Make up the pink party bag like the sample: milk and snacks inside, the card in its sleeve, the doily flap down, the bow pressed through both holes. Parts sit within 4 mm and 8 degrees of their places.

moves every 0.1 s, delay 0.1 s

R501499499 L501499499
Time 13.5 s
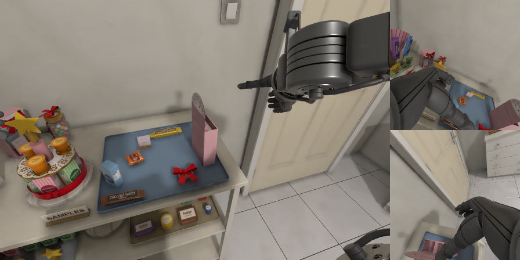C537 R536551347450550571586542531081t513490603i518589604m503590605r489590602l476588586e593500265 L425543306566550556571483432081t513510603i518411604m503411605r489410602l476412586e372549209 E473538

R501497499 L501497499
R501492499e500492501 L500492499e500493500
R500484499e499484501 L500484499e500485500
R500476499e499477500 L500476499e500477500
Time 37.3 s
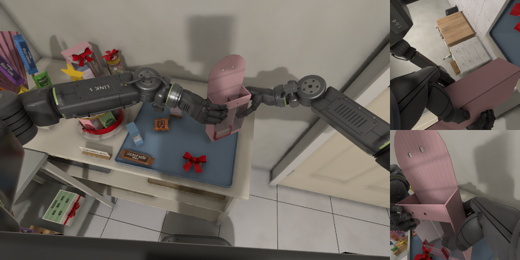C555 R530613342426554461456505590042t513511605i517566605m503566605r489566602l476561592e607585272 L515604334583538541456500590045t514495604i518438605m504438604r490438602l477439592e407572301 E503556

Lt499501500i500498500m500498500r500498500l500498500
Lt499501500i500498500m500497500r500497500l500496500
Rl501500500 Lt499502500i500497500m500497500r500497500l500496500
Lt500507500i500488500m500489501r500487500l500488500
Lt500507500i500487500m500488501r500487500l500485498
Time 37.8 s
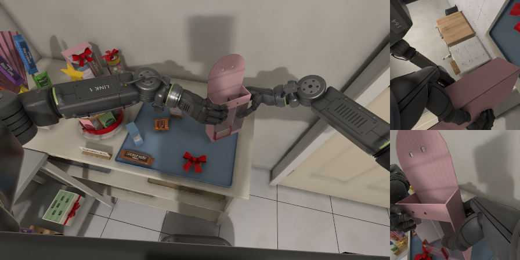C555 R530613342426554461456505590042t513511605i517566605m503566605r489566602l477561592e607585272 L515604334583538541455500589051t513498604i518434606m504434605r490435602l477435592e407572301 E503556

Lt500503500r500490500
Lt499498500
L492495495t500496500
Rt500530492 L480488488t500497500
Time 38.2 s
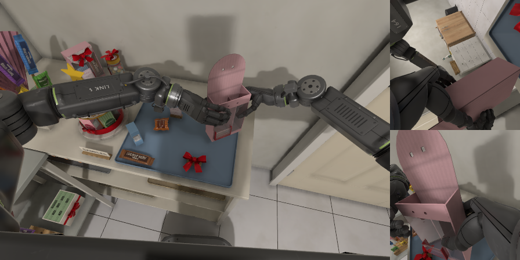C555 R530613342426554461456505590042t513511605i517566605m503566605r489566602l477561592e607585272 L515604334583538541455500589066t513501604i518422606m504423606r490422602l478424591e406572300 E503556

L468481483
L461478480
L467481482
L480488489
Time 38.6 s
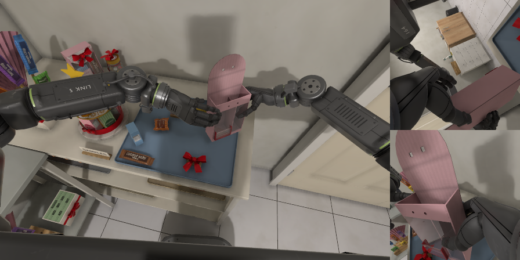C555 R530613342426554461456505590042t513511605i517566605m503566605r489566602l477561592e607585272 L504598329583538542455500589064t513499604i518422606m504423606r490422602l478424591e395567293 E503556

hold
hold
hold
hold
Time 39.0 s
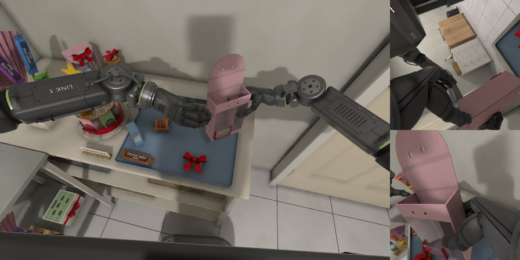C555 R530613342426554461456505590042t513511605i517566605m503566605r489566602l477561592e607585272 L501596327583538541455500589064t513499604i518422606m504423606r490422602l478424591e393567292 E503556

hold
Lt500503500i499497500m499511497r500506499l499499500
Lt500507500i497493500m500530485r500522493l501514502
R500500499 Lt500509499i496491498m501535469r501542472l504537492
